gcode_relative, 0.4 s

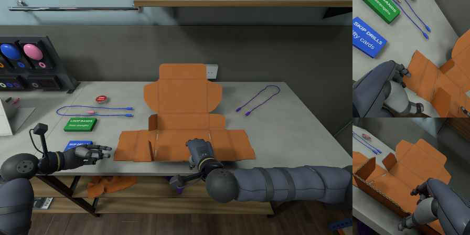R 441 21 59, 33 21 -92, 88 28 38, 48, tips 15 2 127, 15 87 128, 6 44 72, -10 40 64, -21 39 58. L 389 317 73, 33 -89 -31, -65 -45 61, 47, tips 15 -5 125, 15 -89 125, 6 -44 74, -10 -40 66, -21 -39 60. Base. Head 10 45. Camera 130 15 563, 69 12 -71, 18 -98 0

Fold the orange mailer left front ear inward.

T1 G91 G1 X15.8 Y0.3 Z20.2 A0.8 B-0.7 C-0.5 S30.4
T1 M100 (thumb) 0.0 4.8 0.0
T1 M100 (index) 0.2 -5.3 0.6
T1 M100 (middle) 0.1 0.0 -2.5
T1 M100 (ring) 0.1 -0.2 -2.5
T1 M100 (little) -0.5 0.5 -2.1
T2 G91 G1 X-2.9 Y10.9 Z-27.6 A-6.6 B7.1 C6.2 S46.6
